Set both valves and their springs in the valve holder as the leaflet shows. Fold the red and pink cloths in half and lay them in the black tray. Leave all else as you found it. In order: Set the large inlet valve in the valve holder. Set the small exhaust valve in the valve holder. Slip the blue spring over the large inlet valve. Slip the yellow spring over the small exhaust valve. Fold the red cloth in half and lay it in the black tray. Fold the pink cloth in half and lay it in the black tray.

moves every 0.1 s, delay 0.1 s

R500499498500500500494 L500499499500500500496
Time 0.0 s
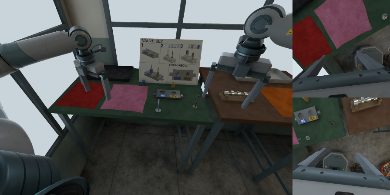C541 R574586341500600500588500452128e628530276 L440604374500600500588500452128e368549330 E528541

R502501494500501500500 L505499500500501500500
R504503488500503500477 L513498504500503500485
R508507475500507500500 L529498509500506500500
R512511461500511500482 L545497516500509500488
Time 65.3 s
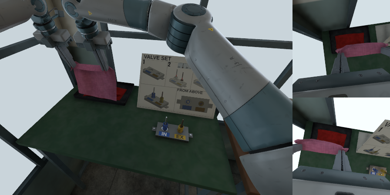C541 R453578391505596528598500480003e528523343 L410578400506596527598500480003e378529301 E487541

R516531547514500497500 L516531547515500497500e511527515
R513531543514500497500 L513531544515499497500e510526513
R509536534512500498500 L509535535513499498500
R507540526510500498500 L507540526511500499500
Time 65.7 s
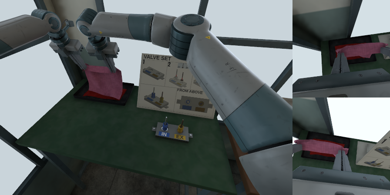C541 R457589406509591541598500480003e531528345 L415589414509591541598499480003e381537306 E487541

R505543518507500499500 L505543518508500499500
R504542513505500499500 L503542513
R503534508 L502534508
R503525505 L502525505
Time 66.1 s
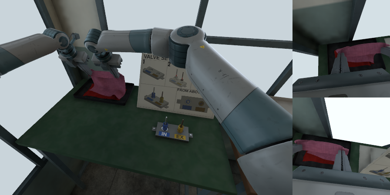C541 R459602412510587548598500480003e531536347 L416602421510587548598500480003e381546307 E487541

R502514502 L502514502
hold
hold
hold
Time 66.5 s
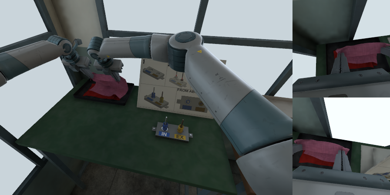C541 R459608413510587549598500480003e531540348 L416608422510587549598500480003e382550308 E487541

hold
hold
hold
hold
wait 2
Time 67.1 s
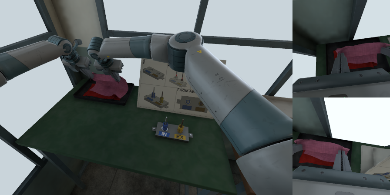C541 R459608413510587549598500480003e531540348 L416608422510587549598500480003e382550308 E487541

hold
R502500500 L501500500
R502506503500502500500 L502505505501501500500
R502514506500503500500 L502514511501503500500
R500526507500505500500 L502525515500505500500
R499535505500506500500 L500535513500506500500e519524512
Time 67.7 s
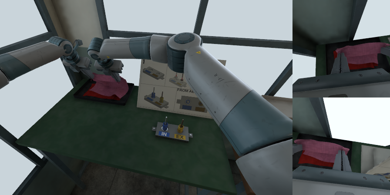C541 R459609414511587549598500479003e530541348 L417609424511587549598500479003e383551309 E487541

R497537494501505500500 L498538501e506522504
R495535483 L495536487501503501500
R494532475 L494533477
R494530474 L494529475
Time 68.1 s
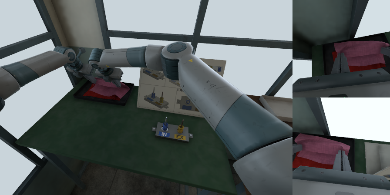C542 R458619414513587548596500474003e526548347 L416620426514587548596499474003e385558310 E487541

R496527480 L496526480
R498522486499500500510 L498522486499500500511
R500515492 L499515492
R502509495500500500509 L499509496500500500512
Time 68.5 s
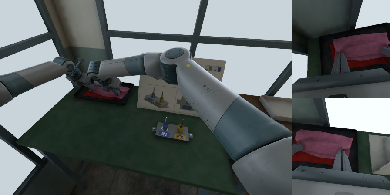C541 R456630407514586549596500473013e526552348 L414630419513587548596500473010e378562306 E487541

R504504497 L498504498
R505503497500500500508 L496503499500500500508
R506503497 L494503500
R507503498499500500503 L494503501499500500503
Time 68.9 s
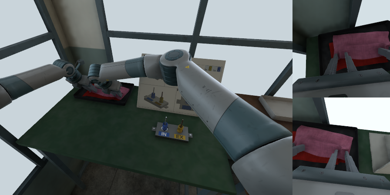C541 R456632407514586549596500473030e526553348 L413632419514586549596500473030e377563306 E487541

R507503498 L494503501
R507503498 L495503500
L496503500
hold
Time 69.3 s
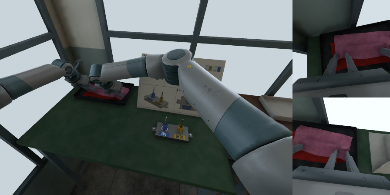C541 R457632406513586549596501473033e528553349 L412632419514586548596500473032e377564306 E487541

hold
hold
R504495500 L499496499
R504485499499501499503 L499486498499499501504
R503468496498500500500 L498469495498499501500e499481499
